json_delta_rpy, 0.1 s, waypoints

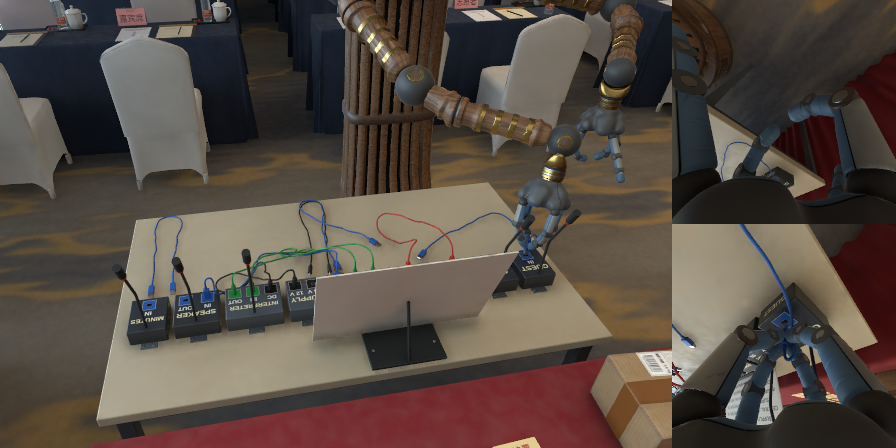R 799 140 91, 23 -23 -95, 97 3 23, 6, tips 0 -12 178, 14 1 178, 0 14 178, -15 1 178. L 533 470 163, 0 0 -100, 0 100 0, 24, tips 0 22 163, 140 0 163, 0 -22 163, -146 0 158. Base. Camera 1772 -589 965, -79 15 -60, 19 98 0

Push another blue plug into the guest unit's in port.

{"right": {"position": {"x": 2.0, "y": -0.4, "z": -14.0}, "rotation": {"roll": 0.6, "pitch": -0.4, "yaw": 0.7}, "grip": 0.00, "thumb": {"thumb_x": 0.0, "thumb_y": 20.3, "thumb_z": -13.2}, "index": {"index_x": -29.2, "index_y": -0.9, "index_z": -20.2}, "middle": {"middle_x": 0.0, "middle_y": -29.2, "middle_z": -20.1}, "ring": {"ring_x": 28.2, "ring_y": -1.0, "ring_z": -19.1}}, "left": {"position": {"x": -0.6, "y": -0.2, "z": 0.1}, "rotation": {"roll": -0.4, "pitch": 0.1, "yaw": 0.7}, "thumb": {"thumb_x": 0.0, "thumb_y": 0.5, "thumb_z": -0.2}, "index": {"index_x": 5.6, "index_y": 0.0, "index_z": -5.7}, "middle": {"middle_x": -0.2, "middle_y": -0.9, "middle_z": 0.1}, "ring": {"ring_x": -0.4, "ring_y": 0.0, "ring_z": -0.6}}, "base": {"forward": 0.0, "left": -0.4, "turn_left": 0.0}}
